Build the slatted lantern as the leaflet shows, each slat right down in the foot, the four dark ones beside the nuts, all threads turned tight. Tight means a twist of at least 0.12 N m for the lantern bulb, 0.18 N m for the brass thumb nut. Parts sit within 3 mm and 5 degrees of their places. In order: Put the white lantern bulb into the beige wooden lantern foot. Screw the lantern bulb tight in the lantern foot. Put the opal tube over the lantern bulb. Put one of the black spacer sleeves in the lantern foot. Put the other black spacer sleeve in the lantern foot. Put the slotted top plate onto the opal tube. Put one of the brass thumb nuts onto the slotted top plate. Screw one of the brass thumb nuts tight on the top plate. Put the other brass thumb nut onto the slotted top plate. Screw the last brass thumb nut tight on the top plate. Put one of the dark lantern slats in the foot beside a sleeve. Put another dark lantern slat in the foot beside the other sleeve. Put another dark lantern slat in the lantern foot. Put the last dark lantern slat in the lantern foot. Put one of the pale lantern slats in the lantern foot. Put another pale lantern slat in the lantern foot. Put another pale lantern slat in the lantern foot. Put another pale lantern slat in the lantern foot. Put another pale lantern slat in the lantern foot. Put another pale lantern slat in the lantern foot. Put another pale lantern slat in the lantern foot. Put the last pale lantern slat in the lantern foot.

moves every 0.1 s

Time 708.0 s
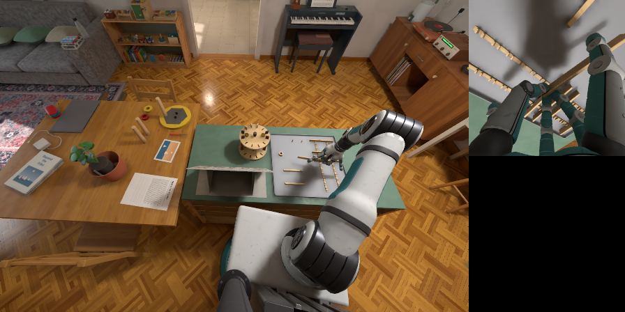C559 R631724377492600503527499596004t500491646i593469643m506508646r494508647l401468640e597585320

R434482497497512497500
R434482498498512497500
R435482500499512498500
R437484502499511498500
R443485506499508498500
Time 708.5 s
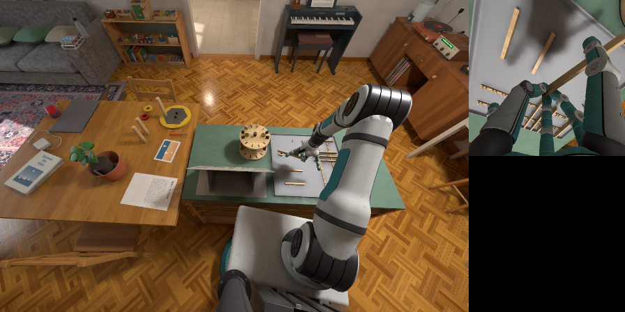C559 R596715377499600501547500588004t500491646i590471645m506508646r494508647l401468640e577568323

R451486511499505499500
R463480513
R475468511
R484457509
R487451507
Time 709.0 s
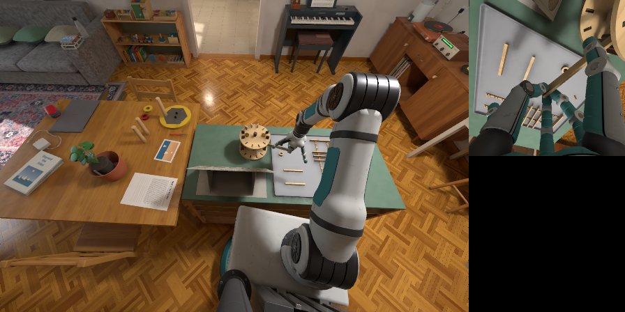C559 R578701383500600500551500586004t500491646i590471645m506508646r494508647l401468640e564559320

R484451509
R477454513
R471461517
R467468520
R465476520
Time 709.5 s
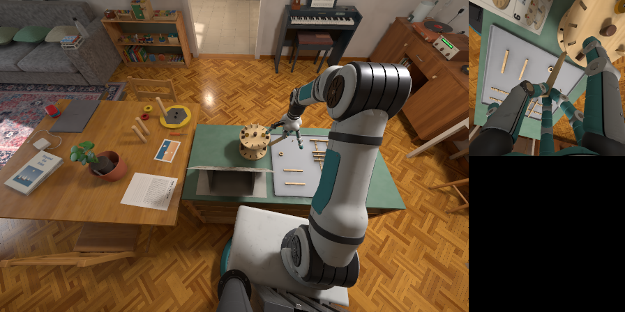C559 R564679392500600500551500586004t500491646i589471645m506509646r494508647l401468640e556551314

R466483520
R470488517
R478491512
R488489505500501500500
R498484499500503501500
